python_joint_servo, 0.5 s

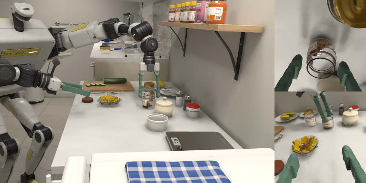R joints 129 41 -95 113 -14 -4 -93, 663 23 876, 34 88 -34, 93 -36 0, 90. L joints 150 24 -117 51 -69 30 78, 829 315 831, 20 -19 -96, 69 72 0, 74. Torso joints 193. Camera 1510 -702 1188, -57 77 -27, 79 61 4
right.servo_j([2.245, 0.711, -1.661, 1.966, -0.248, -0.072, -1.630])
right.gripper.move(0.090)
left.servo_j([2.624, 0.411, -2.045, 0.883, -1.212, 0.525, 1.361])
left.gripper.move(0.074)
torso.move(0.193)

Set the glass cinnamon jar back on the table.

right.servo_j([2.246, 0.711, -1.661, 1.966, -0.248, -0.073, -1.630])
left.servo_j([2.655, 0.417, -2.037, 0.897, -1.240, 0.528, 1.359])
